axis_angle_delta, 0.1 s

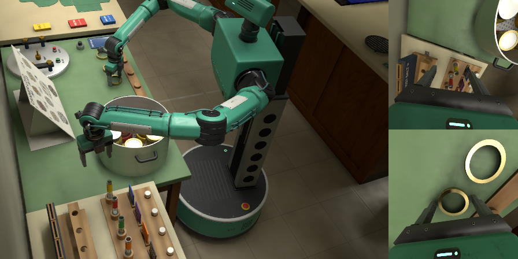R 581 -347 16, 0 1 -100, -56 -83 -1, 90. L 702 393 266, 0 0 -100, -94 -33 1, 82. Base. Camera 698 1337 1392, -24 -66 -71, -97 22 12

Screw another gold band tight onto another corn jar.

right position: 0.0 0.0 0.0; rotation: -1.00 -0.08 0.01 0.5; gripper: 5.0
left position: 0.0 0.0 0.0
base: 0.0 0.0 0.0
